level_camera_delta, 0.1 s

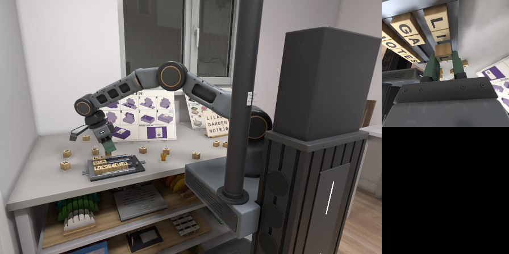R -318 309 798, 31 94 16, -48 1 88, 28. Base. Camera 1119, 1 26 97, 100 -3 0

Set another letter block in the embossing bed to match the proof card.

R499511501500500500495 B500500500
